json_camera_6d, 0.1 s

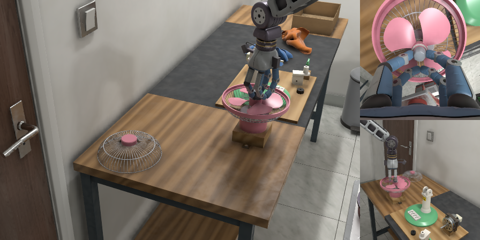R 248 -82 1416, 0 86 51, 77 -33 55, 21, tips 18 -19 147, 18 18 147, -18 6 143, -18 -6 143. Camera 830, 1 -86 -52
{"arm": {"position": [0.248, -0.082, 1.416], "rotation": [-0.638, -0.398, 0.659, 0.770, -0.326, 0.548], "gripper": 0.021, "thumb": [0.018, -0.019, 0.147], "index": [0.018, 0.018, 0.147], "middle": [-0.018, 0.006, 0.143], "ring": [-0.018, -0.006, 0.143]}}

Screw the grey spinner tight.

{"arm": {"position": [0.240, -0.080, 1.413], "rotation": [-0.150, -0.508, 0.848, 0.989, -0.072, 0.131], "gripper": 0.006, "thumb": [0.018, -0.006, 0.142], "index": [0.018, 0.001, 0.140], "middle": [-0.018, 0.002, 0.141], "ring": [-0.018, -0.001, 0.141]}}
